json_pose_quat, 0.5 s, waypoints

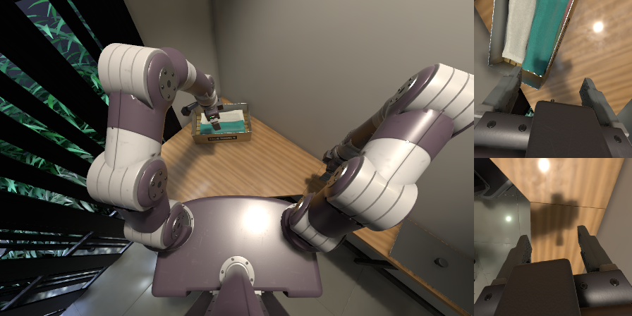R 292 -362 994, 0 -1 -100, 91 -42 1, 70. L 500 99 1073, 26 -6 -96, -94 -25 -24, 88. Base. Head 0 63. Camera 9 5 1662, 45 0 -89, 0 -100 0
{"right": {"position": [0.292, -0.362, 0.994], "rotation": [0.005, 0.842, 0.540, -0.002], "gripper": 0.070}, "left": {"position": [0.500, 0.099, 1.073], "rotation": [0.058, -0.780, 0.611, -0.121], "gripper": 0.088}, "base": [0.000, 0.000, 0.000], "head": [0.003, 1.098]}

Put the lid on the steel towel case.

{"right": {"position": [0.291, -0.366, 0.993], "rotation": [0.004, 0.842, 0.540, 0.000]}, "left": {"position": [0.499, 0.095, 1.074], "rotation": [0.060, -0.780, 0.611, -0.120]}, "base": [-0.042, -0.124, -0.190]}
